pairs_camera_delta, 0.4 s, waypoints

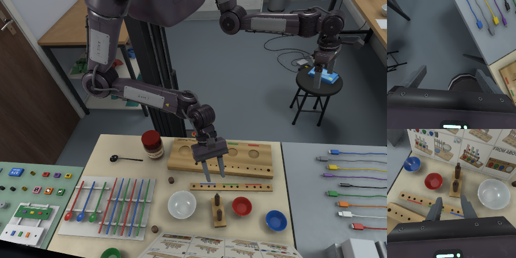R 73 157 786, 23 94 25, -95 27 -14, 40. L 508 -199 909, 20 74 64, -69 57 -44, 110. Base. Camera 831, -9 -63 -77

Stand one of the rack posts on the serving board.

R: position x=-3 y=+34 z=-2 rotation rx=-2.7 ry=+4.1 rz=+1.6 | L: position x=+0 y=+0 z=+0
